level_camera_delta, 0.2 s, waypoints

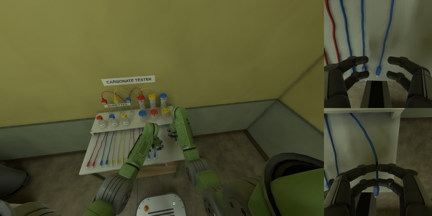R 101 745 422, 0 100 0, 99 0 15, 0, tips 18 -9 132, 18 6 132, -18 5 131, -18 -11 131. L -62 785 334, 0 100 0, 99 0 15, 38, tips 18 27 131, 18 -27 130, -18 -27 130, -18 27 130. Base. Camera 824, 0 73 69, 100 0 0

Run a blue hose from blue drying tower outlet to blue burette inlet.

R500500500500500500501t500507496i500489493m500489493r500510494 L500500500500500500501t500500500i500500500m500500500r500500500 B500500500
